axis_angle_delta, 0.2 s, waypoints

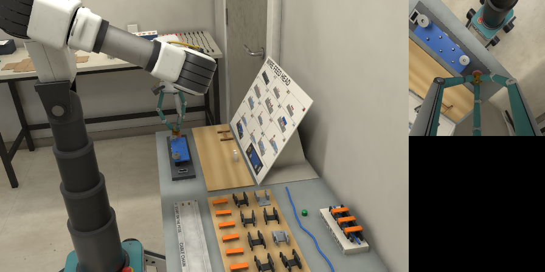R 331 154 66, 0 0 -100, -25 97 0, 14, tips 0 -13 199, 12 7 200, -12 7 199. Camera 279 -1098 715, 11 87 -49, 99 -15 -5

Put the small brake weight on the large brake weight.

position: 0.0 0.0 -0.5; gripper: 0.0; thumb: 0.0 1.2 -0.4; index: -1.9 -1.0 -0.8; middle: 1.7 -0.7 -0.7
